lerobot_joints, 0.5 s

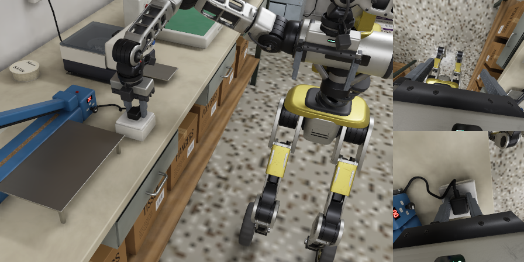R joints -25 116 2 82 -63 80 -6, 360 -540 923, -17 0 -99, 0 100 0, 37. L joints 130 3 -89 82 129 -98 82, 336 -60 1137, 0 0 -100, 0 -100 0, 110. Torso joints 349. Camera 1194 -88 1589, -75 -24 -61, -34 94 5
{"right_j1.pos": -25.1, "right_j2.pos": 116.3, "right_j3.pos": 2.1, "right_j4.pos": 81.7, "right_j5.pos": -62.6, "right_j6.pos": 80.3, "right_j7.pos": -6.4, "right_grip.pos": 33, "left_j1.pos": 129.8, "left_j2.pos": 3.0, "left_j3.pos": -89.3, "left_j4.pos": 81.6, "left_j5.pos": 129.2, "left_j6.pos": -97.8, "left_j7.pos": 81.6, "left_grip.pos": 100, "t1.pos": 349.2}

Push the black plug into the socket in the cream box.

{"right_j1.pos": -23.3, "right_j2.pos": 116.6, "right_j3.pos": 1.6, "right_j4.pos": 81.9, "right_j5.pos": -62.5, "right_j6.pos": 81.3, "right_j7.pos": -6.2, "right_grip.pos": 56, "left_j1.pos": 129.8, "left_j2.pos": 3.1, "left_j3.pos": -89.4, "left_j4.pos": 81.7, "left_j5.pos": 129.2, "left_j6.pos": -97.7, "left_j7.pos": 81.6, "left_grip.pos": 100, "t1.pos": 349.1}
